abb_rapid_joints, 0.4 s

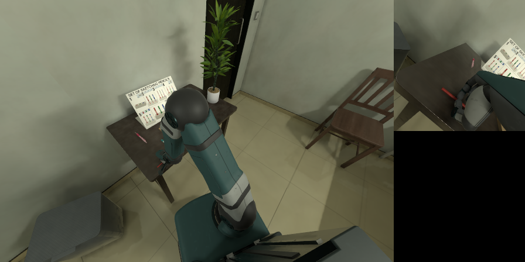R joints -27 30 137 -28 0, 448 215 -3, 5 3 -100, 89 45 6, 0, tips 17 37 105, 19 53 108, 7 44 67. Torso joints 529. Base. Camera 14 148 728, 62 -21 -75, -32 -95 0
MoveAbsJ [-27.0,30.5,137.0,-27.9,0.1], vmax, fine, tool0;
g_MoveTo 0.0;
Set_thumb [17.4,37.3,105.1];
Set_index [18.9,53.2,107.5];
Set_middle [6.9,43.5,66.5];
Set_torso [528.9];
Set_base [0.0,0.0,0.0];

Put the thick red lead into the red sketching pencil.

MoveAbsJ [-26.9,28.4,137.4,-26.3,0.0], vmax, fine, tool0;
g_MoveTo 0.2;
Set_thumb [17.6,39.7,104.2];
Set_index [19.0,50.7,106.1];
Set_middle [6.9,44.6,64.5];
